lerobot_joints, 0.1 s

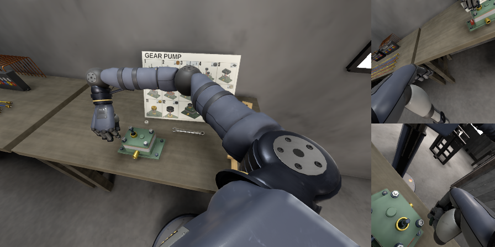R joints 88 20 -90 66 125 -94 -98, 521 -58 992, 0 0 -100, -82 57 0, 0, tips 21 44 80, 17 48 125, 6 43 74, -10 40 66, -22 38 59. L joints 81 101 -67 121 105 -65 -10, 400 399 1094, 0 0 -100, -87 50 0, 96, tips 15 12 123, 21 -106 124, 4 -106 125, -13 -107 122, -28 -104 102. Torso joints 707. Base. Head -42 48. Camera 109 -52 1416, 50 -45 -74, -67 -74 0
{"right_j1.pos": 87.8, "right_j2.pos": 19.7, "right_j3.pos": -89.8, "right_j4.pos": 66.3, "right_j5.pos": 125.0, "right_j6.pos": -94.0, "right_j7.pos": -97.8, "right_grip.pos": 0, "right_thumb_x.pos": 21.3, "right_thumb_y.pos": 44.1, "right_thumb_z.pos": 80.2, "right_index_x.pos": 17.2, "right_index_y.pos": 47.8, "right_index_z.pos": 124.5, "right_middle_x.pos": 5.7, "right_middle_y.pos": 43.5, "right_middle_z.pos": 74.4, "right_ring_x.pos": -10.2, "right_ring_y.pos": 39.9, "right_ring_z.pos": 66.3, "right_little_x.pos": -22.5, "right_little_y.pos": 38.4, "right_little_z.pos": 59.4, "left_j1.pos": 81.4, "left_j2.pos": 101.1, "left_j3.pos": -66.7, "left_j4.pos": 120.6, "left_j5.pos": 105.1, "left_j6.pos": -65.2, "left_j7.pos": -9.7, "left_grip.pos": 100, "left_thumb_x.pos": 15.1, "left_thumb_y.pos": 12.0, "left_thumb_z.pos": 123.1, "left_index_x.pos": 21.1, "left_index_y.pos": -105.7, "left_index_z.pos": 124.2, "left_middle_x.pos": 4.0, "left_middle_y.pos": -106.2, "left_middle_z.pos": 125.3, "left_ring_x.pos": -12.5, "left_ring_y.pos": -106.9, "left_ring_z.pos": 121.5, "left_little_x.pos": -28.1, "left_little_y.pos": -104.4, "left_little_z.pos": 102.2, "t1.pos": 706.7, "forward.pos": 0.0, "left.pos": 0.0, "turn_left.pos": 0.0, "pan.pos": -41.9, "tilt.pos": 48.0}

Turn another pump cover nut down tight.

{"right_j1.pos": 87.0, "right_j2.pos": 14.8, "right_j3.pos": -90.0, "right_j4.pos": 59.6, "right_j5.pos": 123.4, "right_j6.pos": -99.1, "right_j7.pos": -106.1, "right_grip.pos": 0, "right_thumb_x.pos": 21.3, "right_thumb_y.pos": 44.3, "right_thumb_z.pos": 80.3, "right_index_x.pos": 17.0, "right_index_y.pos": 48.5, "right_index_z.pos": 124.6, "right_middle_x.pos": 5.7, "right_middle_y.pos": 43.5, "right_middle_z.pos": 74.4, "right_ring_x.pos": -10.3, "right_ring_y.pos": 39.7, "right_ring_z.pos": 66.2, "right_little_x.pos": -22.4, "right_little_y.pos": 38.4, "right_little_z.pos": 59.7, "left_j1.pos": 81.4, "left_j2.pos": 101.1, "left_j3.pos": -66.7, "left_j4.pos": 120.6, "left_j5.pos": 105.1, "left_j6.pos": -65.2, "left_j7.pos": -9.7, "left_grip.pos": 100, "left_thumb_x.pos": 15.1, "left_thumb_y.pos": 12.0, "left_thumb_z.pos": 123.1, "left_index_x.pos": 21.1, "left_index_y.pos": -105.7, "left_index_z.pos": 124.2, "left_middle_x.pos": 4.0, "left_middle_y.pos": -106.2, "left_middle_z.pos": 125.3, "left_ring_x.pos": -12.5, "left_ring_y.pos": -106.9, "left_ring_z.pos": 121.5, "left_little_x.pos": -28.1, "left_little_y.pos": -104.4, "left_little_z.pos": 102.2, "t1.pos": 706.7, "forward.pos": -0.1, "left.pos": 0.0, "turn_left.pos": 0.0, "pan.pos": -41.9, "tilt.pos": 48.0}
